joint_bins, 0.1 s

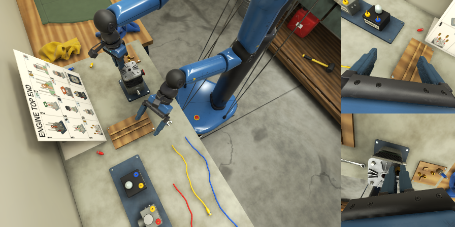R joints -38 48 46 0 -94 170, 562 167 173, 0 1 -100, 75 -66 0, 12. L joints 23 -13 111 -22 -52 -152, 449 445 126, 54 54 -65, 71 -70 0, 94. Torso joints 824. Base. Camera 398 713 853, -6 -39 -92, -100 8 3

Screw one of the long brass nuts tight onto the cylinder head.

128 128 128 128 128 128 74 128 128 128 128 128 128 255 128 128 128 128
